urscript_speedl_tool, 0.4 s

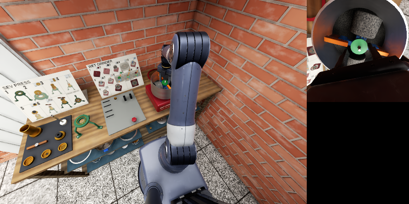R 86 537 587, 0 100 -1, 86 -1 -52, 60. Base. Camera 757, 0 81 58, 100 0 0

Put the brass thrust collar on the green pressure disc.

speedl(in_tool([-0.115, -0.177, -0.121, 0.00, 0.01, -0.33]), a=5)
rq_move(163)
set_base([0.000, 0.000, 0.000])
